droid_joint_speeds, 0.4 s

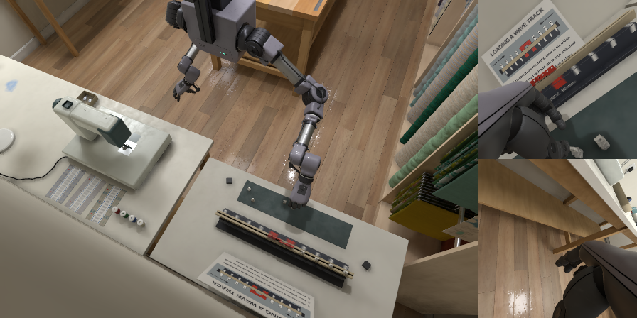R joints -53 5 134 150 72 -135, 104 -271 798, -30 -14 -94, 75 -65 -14, 96, tips 15 -12 123, 26 105 124, 5 106 125, -16 106 122, -40 102 103. L joints -3 62 83 62 -39 0, 485 648 953, 13 3 -99, -99 -10 -13, 6, tips 15 -31 124, 22 -61 126, 5 -44 74, -11 -40 66, -27 -38 59. Torso joints 521. Base. Camera 953 711 2207, -38 -28 -88, -51 86 -5

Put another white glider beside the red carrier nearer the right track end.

[0.00, 0.03, 0.00, 0.01, 0.01, 0.02, 0.00, 0.000, 0.000, 0.000, 0.000, 0.000, 0.000, 0.000, 0.000, 0.000, 0.000, 0.000, 0.000, 0.000, 0.000, 0.000, -0.02, 0.00, 0.02, -0.01, 0.01, 0.02, 0.94, 0.000, 0.000, 0.000, 0.000, 0.000, 0.000, 0.000, 0.000, 0.000, 0.000, 0.000, 0.000, 0.000, 0.000, 0.000, 0.000, 0.001, 0.005, 0.000]
